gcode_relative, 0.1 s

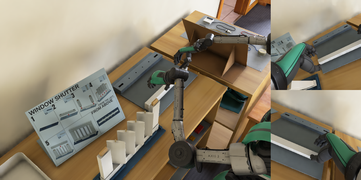R 671 -266 101, 0 34 -94, 100 1 0, 42, tips 15 18 124, 21 75 126, 4 76 125, -13 76 122, -27 78 109. L 605 31 203, 6 -21 -98, -100 -3 -5, 42, tips 15 -19 124, 21 -75 126, 4 -75 125, -12 -76 121, -28 -78 109. Base. Camera 91 843 1174, 44 -53 -72, -77 -64 0

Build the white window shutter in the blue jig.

T1 G91 G1 X0.0 Y0.0 Z0.0 A0.0 B0.0 C0.0 S42.5
T2 G91 G1 X9.5 Y-16.2 Z-14.5 A0.4 B0.7 C-0.1 S41.7
